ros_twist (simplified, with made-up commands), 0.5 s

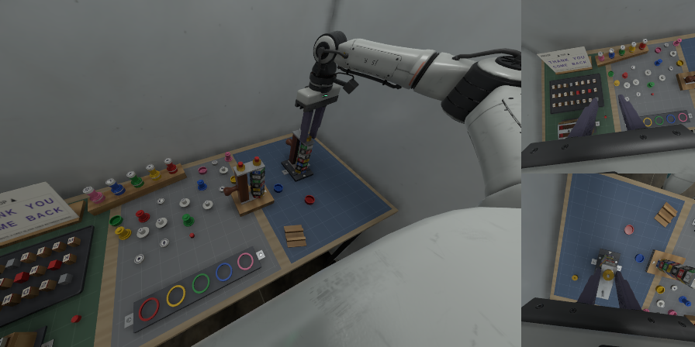R 531 -401 989, 0 0 -100, -12 99 0, 34. L 429 320 1135, 38 0 -93, 0 -100 0, 49. Base. Head -25 48. Camera 141 -33 1356, 61 -28 -74, -42 -91 0

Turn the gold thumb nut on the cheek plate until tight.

right_twist: {linear: {x: 0.000, y: 0.000, z: -0.001}, angular: {x: 0.00, y: 0.00, z: 0.00}}
right_gripper: {position: 0.000}
left_twist: {linear: {x: 0.000, y: 0.000, z: 0.000}, angular: {x: 0.00, y: 0.00, z: 0.00}}
left_gripper: {position: 0.049}
cmd_vel: {linear: {x: 0.000, y: 0.000}, angular: {z: 0.000}}
head: {pan: 0.00, tilt: 0.00}
